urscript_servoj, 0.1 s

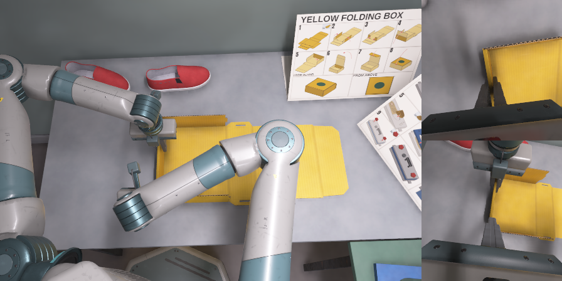R joints 93 -7 -93 134 -114 98 116, 359 127 120, 40 17 -90, 40 -91 1, 0. L joints 95 42 -108 123 86 -76 104, 497 191 40, 0 0 -100, 40 -91 0, 9. Torso joints 648. Base. Camera 200 -139 1080, 34 17 -93, 39 -92 -3
servoj([1.6201, -0.1212, -1.6309, 2.3421, -1.9858, 1.7057, 2.0331]) # right
rq_move(255) # right
servoj([1.6663, 0.7403, -1.8835, 2.1433, 1.4938, -1.3231, 1.8184]) # left
rq_move(237) # left
set_torso([0.648])
set_base([0.000, 0.000, 0.0000])

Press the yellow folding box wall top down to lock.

servoj([1.6180, -0.1238, -1.6323, 2.3390, -1.9888, 1.7044, 2.0326]) # right
rq_move(254) # right
servoj([1.6658, 0.7416, -1.8836, 2.1448, 1.4913, -1.3216, 1.8194]) # left
rq_move(240) # left
set_base([0.000, 0.000, 0.0004])
